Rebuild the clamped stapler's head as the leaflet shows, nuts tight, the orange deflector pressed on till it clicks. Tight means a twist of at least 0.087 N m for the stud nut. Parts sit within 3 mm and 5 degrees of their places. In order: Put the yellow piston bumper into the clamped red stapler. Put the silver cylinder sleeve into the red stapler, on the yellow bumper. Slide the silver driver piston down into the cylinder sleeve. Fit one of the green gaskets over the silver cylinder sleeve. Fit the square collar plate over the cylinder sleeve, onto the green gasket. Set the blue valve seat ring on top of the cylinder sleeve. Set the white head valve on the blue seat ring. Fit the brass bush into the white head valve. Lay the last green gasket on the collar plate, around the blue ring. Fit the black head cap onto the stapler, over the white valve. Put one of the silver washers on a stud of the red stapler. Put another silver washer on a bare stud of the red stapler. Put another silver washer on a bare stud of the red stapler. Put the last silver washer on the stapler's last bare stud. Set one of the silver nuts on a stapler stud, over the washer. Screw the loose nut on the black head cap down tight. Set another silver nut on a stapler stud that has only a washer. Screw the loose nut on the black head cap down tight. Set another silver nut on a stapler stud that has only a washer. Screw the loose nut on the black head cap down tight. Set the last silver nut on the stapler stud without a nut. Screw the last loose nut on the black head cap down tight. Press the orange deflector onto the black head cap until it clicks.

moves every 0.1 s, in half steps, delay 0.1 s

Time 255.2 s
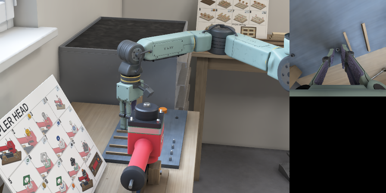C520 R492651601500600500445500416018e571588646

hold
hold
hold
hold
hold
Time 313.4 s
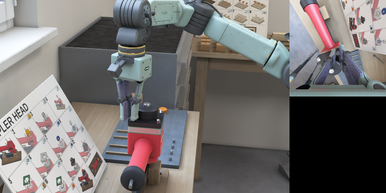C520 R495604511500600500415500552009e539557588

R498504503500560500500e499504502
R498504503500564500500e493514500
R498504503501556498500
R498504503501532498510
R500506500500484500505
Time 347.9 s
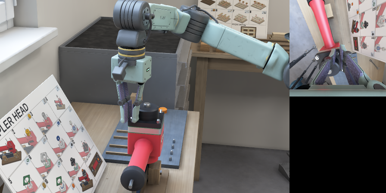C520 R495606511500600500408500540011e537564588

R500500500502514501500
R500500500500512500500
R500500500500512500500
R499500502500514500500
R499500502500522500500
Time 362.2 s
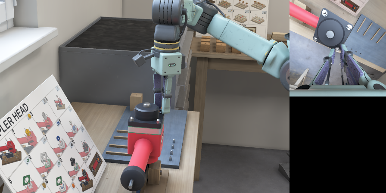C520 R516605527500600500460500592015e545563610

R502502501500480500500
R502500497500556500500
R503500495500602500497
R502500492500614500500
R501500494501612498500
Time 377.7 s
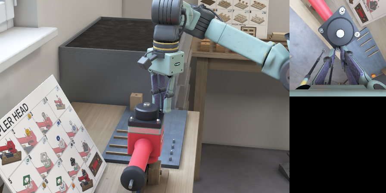C520 R516605527500600500430500572014e544566610

R503498495500602500500
R502498492500614500500
R502498492500612500500e506480494
R500498493500596500505e501492494
R501498498500524500500
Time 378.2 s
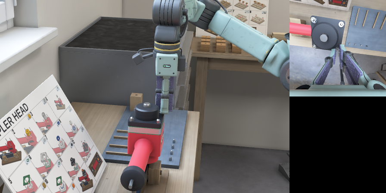C520 R516606526500600500511500599010e547557610

R501498503500444500500
R500500507498398499500
R498502508500388500500
R498502508500390500500
R497500505500406500493e491522499
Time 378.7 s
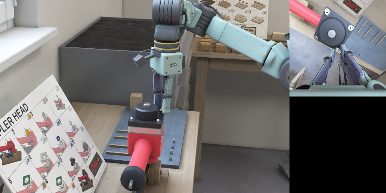C520 R516605527500600500454500589015e545563610

R497500501500478500500
R502500497500554500500
R504500493500602500500
R502500492500612500500
R502500492500614500497
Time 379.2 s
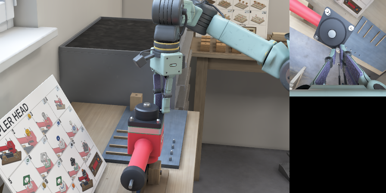C520 R516605526500600500472500596010e546562610

R500500493500596500505e501490494
R501500498500522500500
R500500504500444500500
R499500509500398500500e483542502
R499500506500386500500e481546501
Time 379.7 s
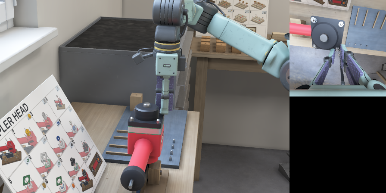C520 R516605526500600500494500600015e546561610

R496502507500386500500e492524502
R497500505500406500493e502498501
R499500502500478500500
R502500497500554500500
R504500493500602500500
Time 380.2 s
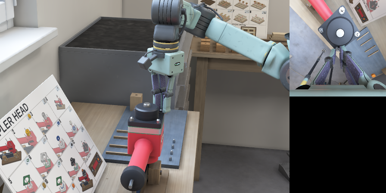C520 R516605527500600500438500579010e544565611

R502500492500612500500
R502500492500612500497e507476492
R500500493500594500505e497498494
R501500498500522500500
R500500504500444500500
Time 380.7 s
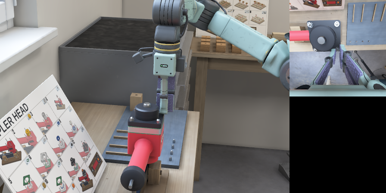C520 R516605525500600500521500598012e547558609

R500500507500400500500
R498500508500386500500
R496500507500390500500
R497500505500406500493e498506499
R500500500500478500500
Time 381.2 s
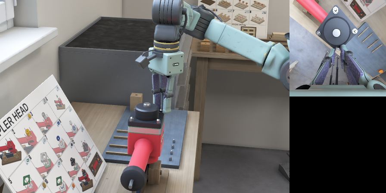C520 R516605527500600499438501578015e544566610

R502500497502556501500
R503500495500600500500
R501500494500612500500
R501498494498612499500e506482494
R500498493500594500503e499496495
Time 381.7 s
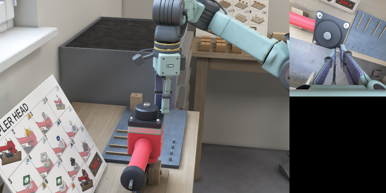C520 R516605526500600500493500600011e547558610

R499500497500522500500
R501500503500444500500
R500500507500396500500
R498500508500386500500
R498502508500390500500
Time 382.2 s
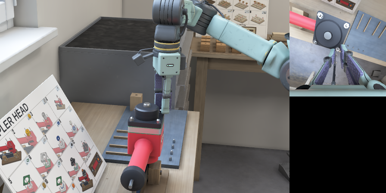C520 R516605526500600500473500596015e545562610

R497502505500406500494e499506502
R499500502500478500500
R502498497500556500500
R503500495500600500500
R502498492500612500497
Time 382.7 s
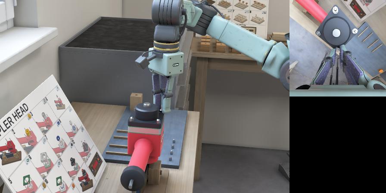C520 R516606527500600500454500589010e545563610

R502498492500610500497e504484493
R500498493500596500505e500494496
R501498498500524500500
R501498503500446500500
R500500507500398500500
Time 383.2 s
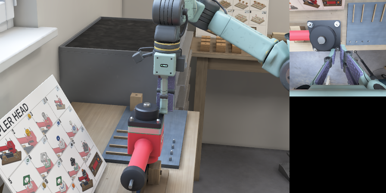C520 R516605526500600500511500599015e547558609

R498502508500386500500
R496502507500388500500
R495500504500400500500e496512502
R496500502500436500500
Re505490503
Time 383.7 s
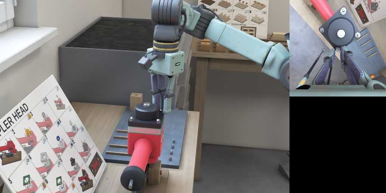C520 R515605527500600500427500568015e544566610

hold
hold
R503500499500542500493
R504500498500584500500
R505500496500608500500
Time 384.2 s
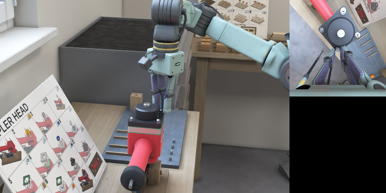C520 R516605527500600500438500578013e545563611

R504500493500614500500e513466494
R500500493500614500500e503488495
R499500495500594500505
R498498499500520500500
R500498504500444500500
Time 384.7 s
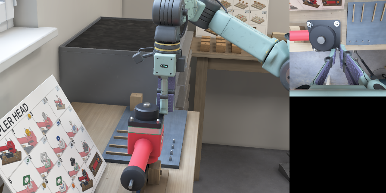C520 R516605526500600500522500598013e547557609

R499500506500398500500e481546505
R498502508500388500500
R499502506500390500500
R497500505500408500493e493520500
R500500500500476500500
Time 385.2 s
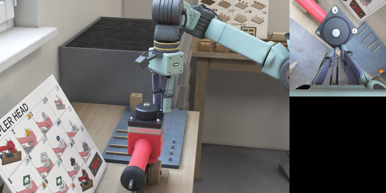C520 R516605527500600500438500579015e544566610

R502500497500556500500
R503500495500602500500
R502500492500614500500
R500500493500612500497e510472494
R499500495500594500505e501492494
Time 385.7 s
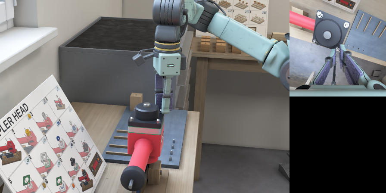C520 R516605526500600500492500600010e546560610

R498500499500522500500
R500500504500446500500
R500500507500400500500
R499500506500386500500
R496500507500386500500e492524502
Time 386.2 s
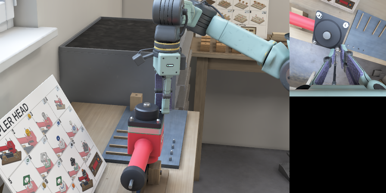C520 R516605527500600500473500596015e545563610

R497500505500404500493e499506502
R499500502500480500500
R502500497500556500500
R504500493500602500500
R502500492500614500500
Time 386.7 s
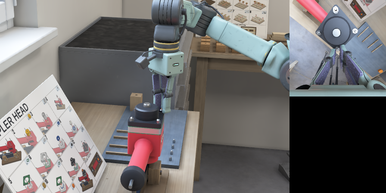C520 R516605527500600500453500588010e545563611

R500500493500612500497e508474493
R497498494500596500505e499494495
R498498499500522500500
R500500504500446500500
R500502507500398500500
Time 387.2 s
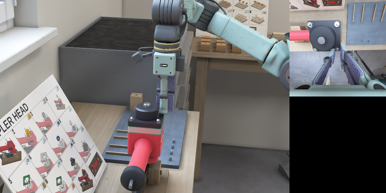C520 R516605526500600500511500599015e547559609

R498500508500388500500
R496500507500388500500
R497500505500406500493e499506502
R500500500500478500500
R504500498500556500500
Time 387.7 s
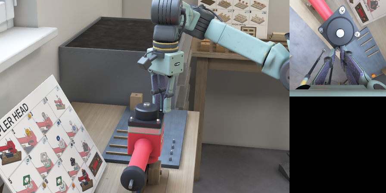C520 R516605527501600500430500572011e544566610

R503500495500600500500
R502500492500614500500
R500498493502614501497e506480494
R499498495500592500505
R498498499500522500500e494512499
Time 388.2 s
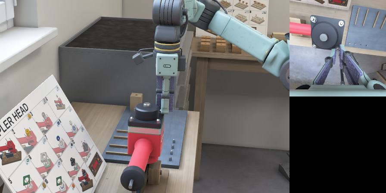C520 R516606526500600500511500599009e547558610

R500500504500446500500
R499502506500400500500
R499500506500388500500
R499500506500388500500
R497500505500404500494e501504503
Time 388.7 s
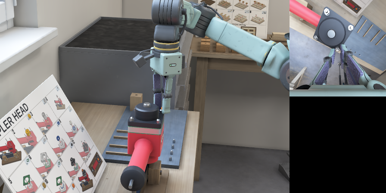C520 R516605527500600500454500589015e544564610

R499502502500478500500
R501498498500556500500
R503498495500602500500
R502498492500614500497
R500498493502614501497e504482493
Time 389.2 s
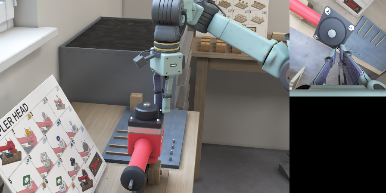C520 R516606527501600500473500596010e546560610

R499498495500594500505
R498498499499522502500
R500498504499444502500
R500500507500398500500e482544503
R498502508500384500500
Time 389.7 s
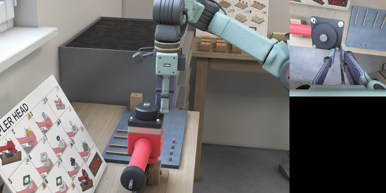C520 R516605526500600500493500600015e547559610

R497502505500388500500
R497500505500406500493e499504502
R500500500500478500500
R502500497502556501500
R503500495500600500500
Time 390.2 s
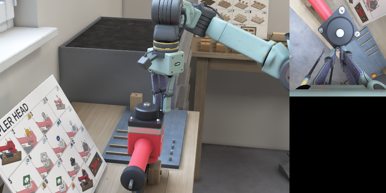C520 R516605527500600500438500579011e545564611

R502500492500612500500
R500500493500612500497e506482494
R499500495500596500505
R498500499500524500500
R500500504500444500500
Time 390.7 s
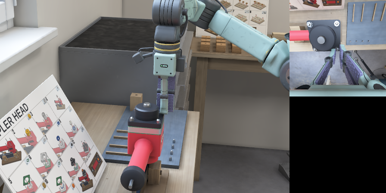C520 R516605526500600500522500598013e547557609

R500500507500398500500
R498500508500386500500e481550505
R496500507500388500500
R495500504500400500500e490526501
R499500502500438500500
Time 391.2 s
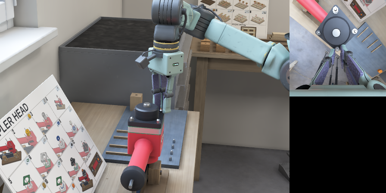C520 R516605527500600500438500578015e544566610

hold
R500500500500496500500
hold
R500500500500508500493
R501500498500542500500
